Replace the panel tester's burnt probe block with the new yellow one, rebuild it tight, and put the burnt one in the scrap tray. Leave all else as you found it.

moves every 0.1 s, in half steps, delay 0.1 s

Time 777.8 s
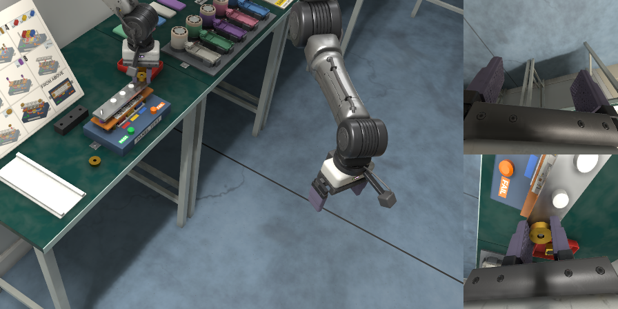C548 R462733517500600500400500500027e407629532 L579708408500600500413500451094e564656488

hold
R500500498500492500500
R502500500500452500500
R502500500500408500500
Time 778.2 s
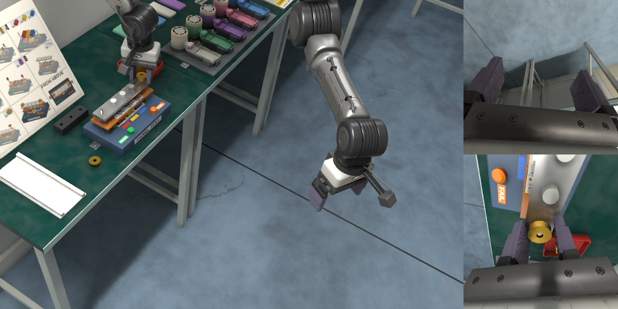C548 R462733518500600500400500509036e408628534 L579708408500600500413500451094e564656488

R500500498500386500500
R500500498500382500500e456544409
R500500500500382500500
R500502500500384500500
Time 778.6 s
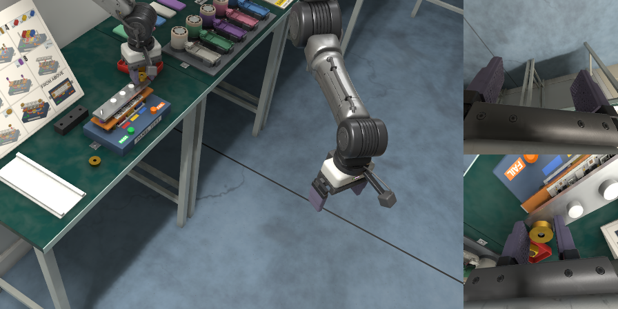C548 R463733518500600500423500436036e399636518 L579708408500600500413500451094e564656488

R500500500500384500500
R500500500500382500500
R500500500502384500500e502534414
R500502500502384500500
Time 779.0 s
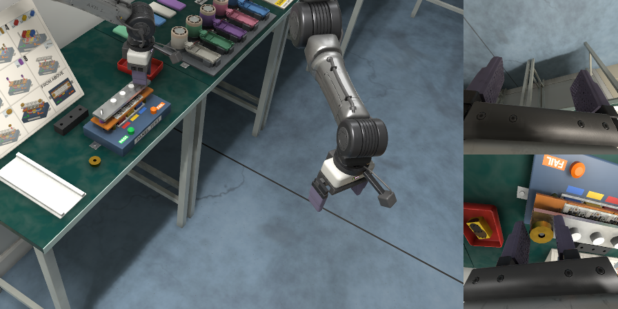C548 R462733518500600499500499400036e395644500 L579708408500600500413500451094e564656488

R500502498500384500500
R500500502500382500500
R502498502500382500500
R502500500500384500500
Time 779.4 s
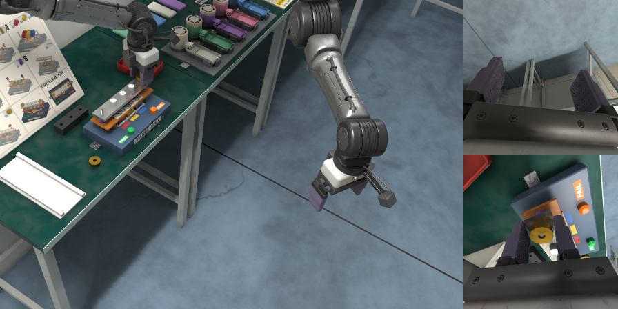C548 R462734517500600500570500428036e398650483 L579708408500600500413500451094e564656488

R500500500500384500500
R500500500500384500500
R500500500500382502500
R502500500500382500500e550522436
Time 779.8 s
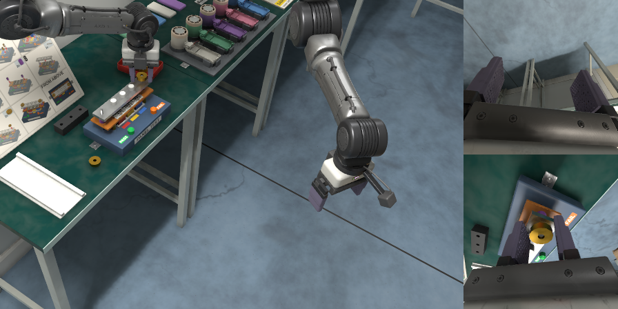C548 R462733518500600500600500508036e404655469 L579708408500600500413500451094e564656488

R502500500500384500500
R500500500500384500500
R500500502500384502500
R500500500500382502500
